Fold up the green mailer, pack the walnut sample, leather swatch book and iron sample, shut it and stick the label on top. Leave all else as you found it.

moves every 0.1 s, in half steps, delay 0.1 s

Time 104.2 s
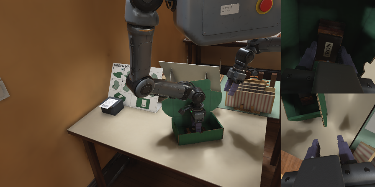C529 R607650502467594494491504600043e676574451 L557688477500600500509500400059e490590439

hold
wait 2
L500476500
L500448500
L496422498501500498500
L485412495499498497496
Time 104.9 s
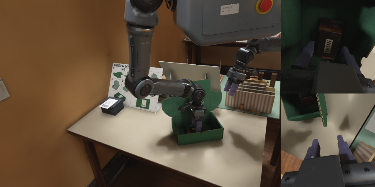C529 R607650502466594494491504600043e676574451 L557682477500600500509500400063e488590437

L452434489499494493500
L419462482500488487493
L401478480499486484500
L402484478498488481500
L403486479498488481496e425462445
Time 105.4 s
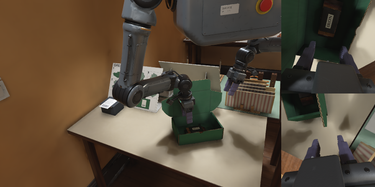C529 R607650502466594493491504599043e676574451 L541667474509600500517499401056e477588418

L401486480500486482492e422456455
L400486481500486482500
L403486483498486481497
L408484501497488483500
L418482522500492482500
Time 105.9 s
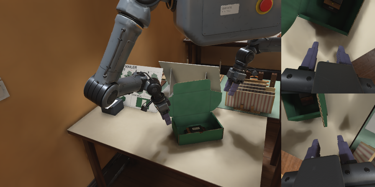C529 R607650502466594493491504600043e676574451 L514663468527596502528494404045e456575405

L450474551504504479500
L482468576508516475500
L500462585511520474500
L505462576510522476500
L505468558508520479500
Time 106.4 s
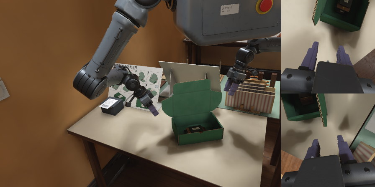C529 R607650502467594494491503600043e676574451 L503655483547588504521493402045e448572414

L505476545506514483500
L502488523504506491500e495496524
hold
hold
L501500498500500500500
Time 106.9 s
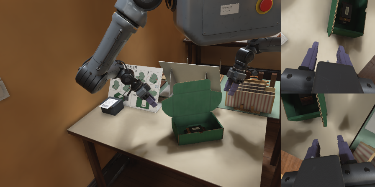C529 R607650502467594494491504600043e676574451 L503649493557582503509497401045e447572423

R498500499 L503500499500500500496
R487502496502502501500e503498504 L513502500
R472504493502502501489e503496508 L529504501502502501486
R462504492502500501500e491504509 L541506503
R453504495502500501483 L546504503502500501495
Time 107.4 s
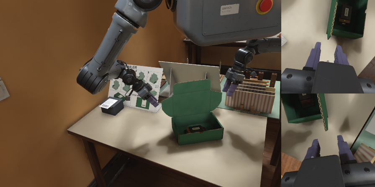C529 R604650501466594494492503600043e676574451 L507650493557582503509497400031e448573424

R456504494 L539504502
R468502497 L529502501
R485500499 L515500501
L506500501
hold
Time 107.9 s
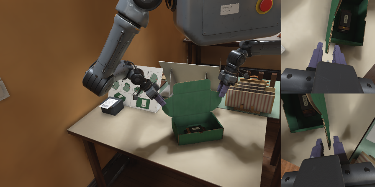C529 R594651500466594495491502600026e671577453 L516651494557582503509498400026e452576424

R500502500500500500474 L500500500500500500474
hold
R500500500
hold
hold
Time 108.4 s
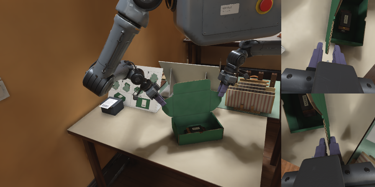C529 R594651500466594495491502600005e671577453 L516651494557582503509498400026e453576424

hold
hold
hold
hold
hold
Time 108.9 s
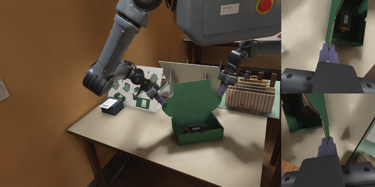C529 R594651500466594496492502600002e671577453 L516651494557582503509498400002e453576424

hold
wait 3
R499500497500502500500 L501500498500498500500
R500500491503514499500 L502500492503486499500
R500500482503528499500 L504500484503472499500
R500500478504536500500 L504500478503464499500
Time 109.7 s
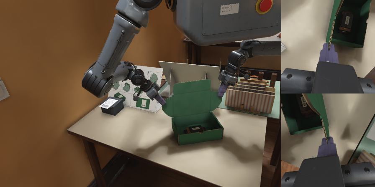C529 R594651499466594499499501600002e672577451 L516651493556582509516499401002e452576421

R497500479504536500500 L505500480504464500500
R496502480504536502500 L506502483504464500500
R495502482504536502500 L508502484504464497500
R494502481504536502500 L509502482504464497500
R494502481504536502500 L510502485504464497500
